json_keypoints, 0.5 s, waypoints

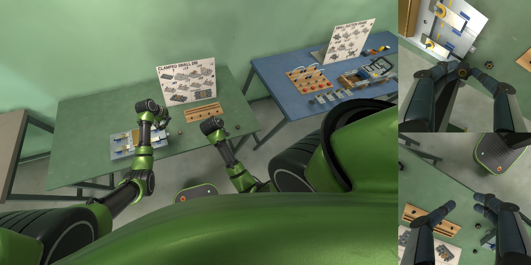R 416 -194 173, 0 0 -100, -64 76 0, 32, tips 0 -25 145, 12 24 146, -12 24 146. L 566 93 159, -8 12 -99, 47 -87 -14, 23, tips 0 20 145, 12 -19 146, -12 -20 146. Base. Camera 92 -17 957, 42 -11 -90, -25 -97 0
{"right": {"points": [415.9, -194.5, 292.8, 432.9, -214.0, 172.7, 399.1, -174.0, 172.8], "thumb": [0.0, -25.3, 144.9], "index": [11.5, 24.3, 146.5], "middle": [-11.5, 24.1, 146.3]}, "left": {"points": [574.7, 79.0, 277.5, 575.8, 74.4, 155.7, 555.4, 111.9, 161.7], "thumb": [0.0, 20.4, 145.2], "index": [11.5, -19.4, 146.4], "middle": [-11.5, -20.1, 146.3]}, "base": [0.0, 0.0, 0.000]}

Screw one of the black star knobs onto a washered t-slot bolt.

{"right": {"points": [416.7, -194.2, 293.1, 433.5, -213.8, 173.0, 399.9, -173.9, 173.1], "thumb": [0.0, -24.7, 144.9], "index": [11.5, 24.8, 146.6], "middle": [-11.5, 24.4, 146.4]}, "left": {"points": [633.6, 185.5, 247.6, 631.3, 185.7, 126.8, 603.7, 192.5, 130.7], "thumb": [0.0, 12.6, 142.9], "index": [11.5, -14.0, 145.0], "middle": [-11.5, -13.8, 144.4]}, "base": [0.3, 0.1, 0.000]}
